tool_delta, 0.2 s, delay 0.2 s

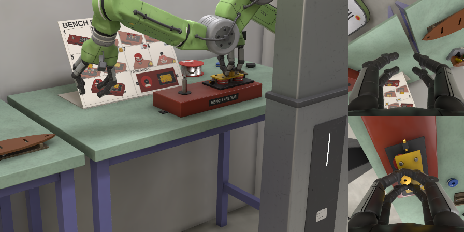R 193 472 1806, 0 100 0, -41 0 91, 0, tips 19 -5 147, 18 3 144, -18 7 148, -18 -1 144. L -220 412 1404, -28 91 30, -95 -22 -21, 30, tips 18 23 146, 18 -23 146, -18 -23 147, -18 23 147. Base. Camera 569, 0 33 94, 100 0 0

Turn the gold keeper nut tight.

R500498500500500506500t500510494i500489494m500482490r500510495 L500500500500500500499t500500500i500501500m500501500r500500500 B500500500
